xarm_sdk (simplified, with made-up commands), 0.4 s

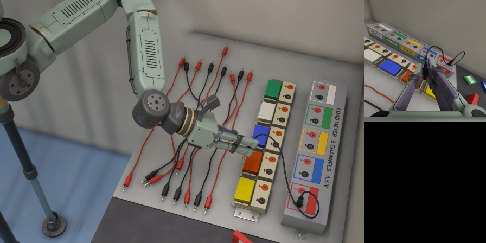R 784 -144 120, 90 -9 -43, 5 -95 31, 12. Base. Camera 621 -873 1084, 1 64 -77, 100 -2 -1
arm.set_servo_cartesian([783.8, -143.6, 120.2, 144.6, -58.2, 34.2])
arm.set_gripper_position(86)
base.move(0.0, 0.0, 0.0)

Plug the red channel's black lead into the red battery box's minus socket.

arm.set_servo_cartesian([798.8, -147.3, 103.5, 151.4, -78.6, 14.4])
arm.set_gripper_position(66)
base.move(0.1, 0.0, 0.0)
